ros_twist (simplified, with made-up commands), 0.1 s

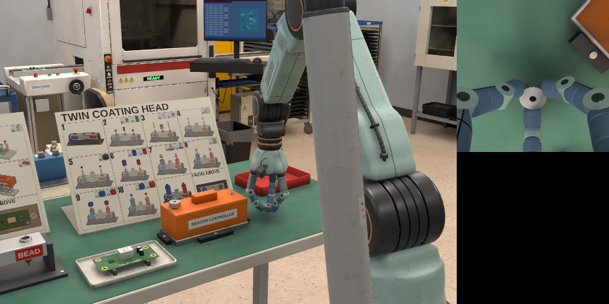R 390 -228 894, -1 0 -100, 100 -6 -1, 20, tips 0 -18 145, 15 9 146, -16 9 146. Base. Camera -362 715 1394, 66 -70 -29, -73 -69 0

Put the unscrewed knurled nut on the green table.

twist: {linear: {x: -0.005, y: 0.004, z: -0.040}, angular: {x: 0.00, y: 0.00, z: 0.00}}
gripper: {position: 0.005}
thumb: {thumb_x: 0.000, thumb_y: 0.000, thumb_z: 0.000}
index: {index_x: 0.000, index_y: 0.000, index_z: 0.000}
middle: {middle_x: 0.000, middle_y: 0.000, middle_z: 0.000}
cmd_vel: {linear: {x: 0.000, y: 0.000}, angular: {z: 0.00}}
